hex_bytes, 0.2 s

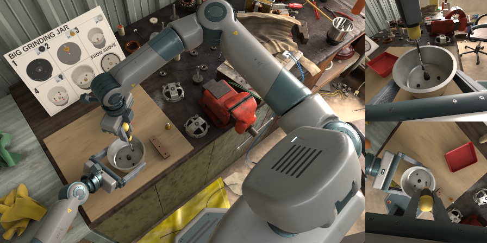R -191 873 431, 1 100 0, 31 0 95, 29. L -201 1011 404, 52 50 69, 80 0 -60, 122. Base. Camera 1080, 0 88 48, 100 0 0

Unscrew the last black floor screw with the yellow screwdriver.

7FB80C7C0800800800FFD80080080080080080020C800800800
